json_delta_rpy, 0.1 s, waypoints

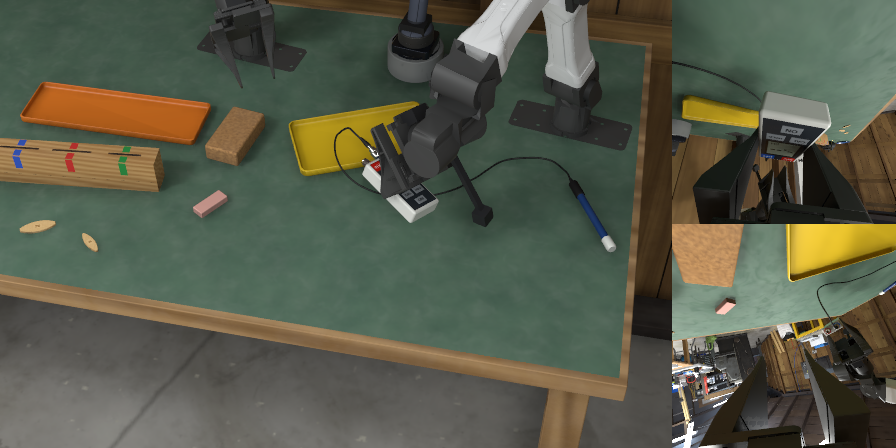R 305 -157 162, 62 56 -55, -61 78 11, 50. L 401 121 103, -14 -68 -72, 90 -39 19, 55. Camera 1505 527 1250, -63 -29 -72, -39 92 -4

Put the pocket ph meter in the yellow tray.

{"right": {"position": {"x": 20.0, "y": -96.1, "z": -1.5}, "rotation": {"roll": -11.7, "pitch": 12.2, "yaw": -17.0}}, "left": {"position": {"x": -41.8, "y": -10.7, "z": -19.1}, "rotation": {"roll": 9.4, "pitch": 4.6, "yaw": 22.3}, "grip": 0.59}}
